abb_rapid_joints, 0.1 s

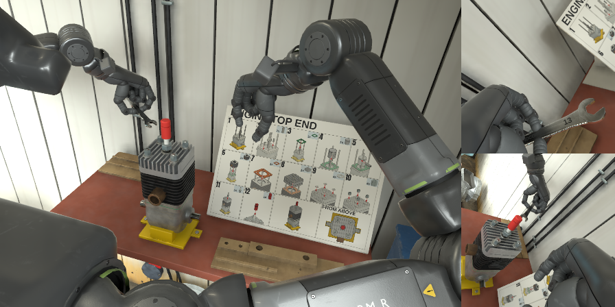R joints 116 65 -66 109 115 -77 -2, 436 -206 353, 10 14 -98, 56 81 18, 20, tips 16 22 124, 15 71 125, 6 43 74, -10 40 66, -22 39 59. L joints 118 40 -93 90 91 -60 22, 604 125 247, 6 -6 -100, -85 52 -8, 2, tips 18 -34 107, 20 -57 108, 6 -45 63, -10 -43 56, -22 -42 51. Torso joints 186. Base. Camera -108 -326 633, 82 23 -52, 30 -95 5
T_ROB_R: MoveAbsJ [116.4,64.6,-66.3,108.6,114.6,-76.7,-2.4], vmax, fine, tool0;
T_ROB_R: g_MoveTo 19.8;
T_ROB_R: Set_thumb [15.5,22.3,123.9];
T_ROB_R: Set_index [15.4,71.1,125.3];
T_ROB_R: Set_middle [6.1,43.3,74.3];
T_ROB_R: Set_ring [-10.2,40.0,66.0];
T_ROB_R: Set_little [-21.7,39.4,59.5];
T_ROB_L: MoveAbsJ [117.5,40.4,-92.7,89.8,90.6,-59.8,22.0], vmax, fine, tool0;
T_ROB_L: g_MoveTo 1.7;
T_ROB_L: Set_thumb [17.7,-34.1,106.6];
T_ROB_L: Set_index [19.8,-57.0,108.1];
T_ROB_L: Set_middle [6.4,-44.7,62.8];
T_ROB_L: Set_ring [-10.5,-42.9,55.9];
T_ROB_L: Set_little [-21.8,-41.9,51.1];
Set_torso [186.3];
Set_base [0.0,0.0,0.0];

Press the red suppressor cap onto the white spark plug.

T_ROB_R: g_MoveTo 20.1;
T_ROB_R: Set_thumb [15.6,21.9,123.9];
T_ROB_R: Set_index [15.3,71.1,125.1];
T_ROB_R: Set_middle [6.0,43.4,74.5];
T_ROB_R: Set_ring [-10.2,40.0,65.8];
T_ROB_R: Set_little [-21.1,39.5,58.6];
T_ROB_L: MoveAbsJ [118.2,43.5,-95.6,96.0,82.2,-60.6,36.6], vmax, fine, tool0;
T_ROB_L: g_MoveTo 0.0;
T_ROB_L: Set_thumb [18.2,-42.0,102.6];
T_ROB_L: Set_index [20.7,-47.4,102.5];
T_ROB_L: Set_ring [-10.7,-43.2,55.5];
T_ROB_L: Set_little [-21.4,-41.8,51.1];
